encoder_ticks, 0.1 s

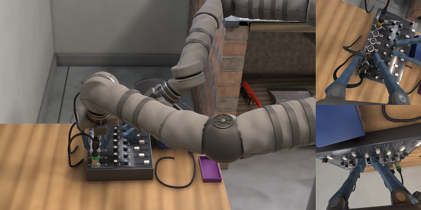R joints 84 22 -106 100 -162 76 -116, 630 -11 883, 64 12 -76, -19 98 0, 17. L joints 78 21 -82 58 -108 78 -58, 709 71 900, 15 -41 -90, -93 -36 0, 33. Camera 457 1151 1727, 7 -84 -54, -99 -10 4
3009,2295,842,3187,203,2910,731,17,2937,2290,1111,2709,822,2930,1388,33

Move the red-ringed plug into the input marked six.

3000,2291,839,3178,201,2904,733,17,2930,2283,1111,2701,820,2921,1389,33
